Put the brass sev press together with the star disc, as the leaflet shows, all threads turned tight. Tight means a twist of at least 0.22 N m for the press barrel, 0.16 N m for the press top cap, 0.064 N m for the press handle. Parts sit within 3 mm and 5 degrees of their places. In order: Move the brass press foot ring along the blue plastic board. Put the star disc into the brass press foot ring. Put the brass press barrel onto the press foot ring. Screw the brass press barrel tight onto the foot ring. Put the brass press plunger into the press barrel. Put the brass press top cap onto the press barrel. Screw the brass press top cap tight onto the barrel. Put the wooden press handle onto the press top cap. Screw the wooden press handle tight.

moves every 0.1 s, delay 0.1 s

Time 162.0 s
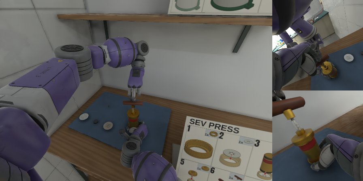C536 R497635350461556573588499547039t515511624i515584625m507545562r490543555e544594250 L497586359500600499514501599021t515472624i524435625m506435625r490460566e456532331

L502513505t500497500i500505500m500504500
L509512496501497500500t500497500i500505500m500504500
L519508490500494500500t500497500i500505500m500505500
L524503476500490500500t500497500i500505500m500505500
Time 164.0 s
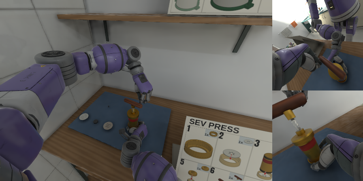C536 R497635350461556573588499547039t515511624i515584625m507545562r490543555e543594250 L505592348499600500437499578000t514455623i522450625m505451624r490460559e432536326

L455499482499486500500t503486493i500508496m500507496r500499497
L454500507499486500500t501495497i500506498m500503499e461496479
L464501528499486500500t502486493i498508497m499507496r500499498e480496488
L483500543500486500500t504476487i495513494m499512493r500498499
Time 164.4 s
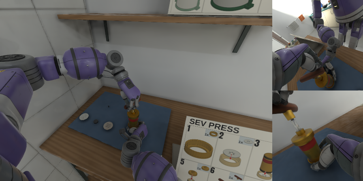C536 R497635350461556573588499547039t515511624i515584625m507545562r490543555e544594250 L489592345499600500422500563000t515456622i525451625m505451625r490459556e415535318

L505501546500487500500t504475487i495514493m499513492
L529500536500487500500t503475488i495513494m499512493
L544501520501486500500i497515493
L547501495501486500500i499517492m498511493e515497507
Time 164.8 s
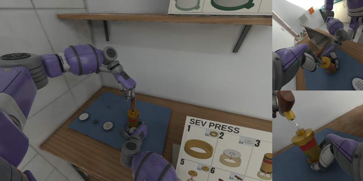C536 R497635349461556573588499547039t515511624i515584625m507545562r490543555e544594250 L493592361500600499411500546000t515454622i520448626m506452624r490457555e425536323

L541500473501486500500t503484492i502513495m499508496r500499499
L521499457501486500500t502493496i502508497m500503498r500499498
L500500451500486500500t500503500i500501500m501499501
L475500459500486499500t500505501i499500500m502496502r500500501
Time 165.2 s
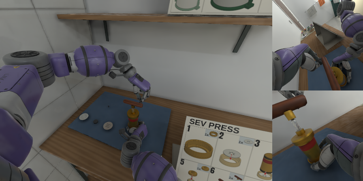C536 R497635350461556573588499547039t515511624i515584625m507545562r490543555e543594250 L505592350499600500404499527000t515452621i524450625m503454623r490456554e419534320

L459500475500486499500t499504501i500501500r500501503
L453500499500486500500r500502504
L459500522499486500500r500502504
L477501540499486500500i499504499m500499501r500501503
